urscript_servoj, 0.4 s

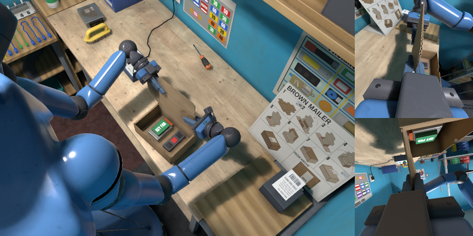R joints 13 16 85 66 -106 95, 526 -116 172, 1 90 -43, -100 1 0, 10. L joints 1 19 92 67 -102 -72, 536 26 235, -3 -90 -43, -100 4 0, 7. Torso joints 818. Base. Camera 55 -467 1188, 38 33 -87, 66 -75 0
servoj([0.2261, 0.2794, 1.4857, 1.1577, -1.8414, 1.6560]) # right
rq_move(228) # right
servoj([0.0255, 0.3340, 1.6009, 1.1744, -1.7775, -1.2641]) # left
rq_move(237) # left
set_torso([0.818])
set_base([0.000, 0.000, 0.0000])

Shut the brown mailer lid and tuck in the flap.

servoj([0.2263, 0.2692, 1.4970, 1.1593, -1.8239, 1.6690]) # right
rq_move(255) # right
servoj([0.0242, 0.3295, 1.6060, 1.1723, -1.7709, -1.2573]) # left
rq_move(185) # left
